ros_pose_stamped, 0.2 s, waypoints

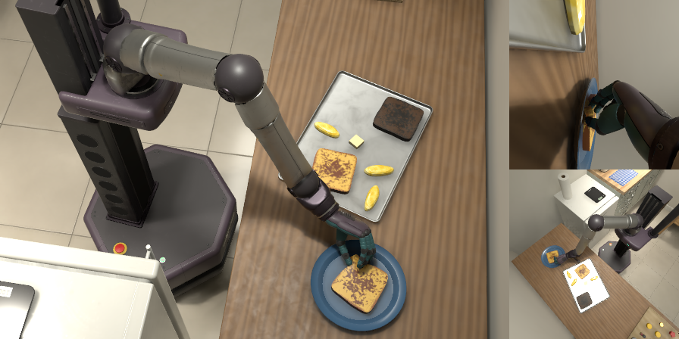R 690 -256 845, 28 -71 -64, 96 23 16, 15, tips 15 31 124, 21 61 125, 4 60 125, -13 56 122, -28 57 110. Base. Camera 629 -867 2355, -14 46 -88, 96 27 -2
pose: {position: {x: 0.6903, y: -0.2561, z: 0.8450}, orientation: {x: 0.588, y: 0.689, z: -0.200, w: 0.374}}
gripper: {position: 0.0148}
thumb: {thumb_x: 0.0146, thumb_y: 0.0308, thumb_z: 0.1244}
index: {index_x: 0.0214, index_y: 0.0614, index_z: 0.1255}
middle: {middle_x: 0.0041, middle_y: 0.0598, middle_z: 0.1252}
ring: {ring_x: -0.0127, ring_y: 0.0557, ring_z: 0.1222}
little: {little_x: -0.0279, little_y: 0.0573, little_z: 0.1098}
base: {forward: 0.0000, left: 0.0000, turn_left: 0.000}

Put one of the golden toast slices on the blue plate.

pose: {position: {x: 0.6897, y: -0.2555, z: 0.8433}, orientation: {x: 0.588, y: 0.689, z: -0.201, w: 0.373}}
gripper: {position: 0.0376}
thumb: {thumb_x: 0.0152, thumb_y: 0.0195, thumb_z: 0.1244}
index: {index_x: 0.0214, index_y: 0.0742, index_z: 0.1255}
middle: {middle_x: 0.0041, middle_y: 0.0727, middle_z: 0.1252}
ring: {ring_x: -0.0126, ring_y: 0.0744, ring_z: 0.1215}
little: {little_x: -0.0279, little_y: 0.0732, little_z: 0.1098}
base: {forward: 0.0000, left: 0.0001, turn_left: 0.000}
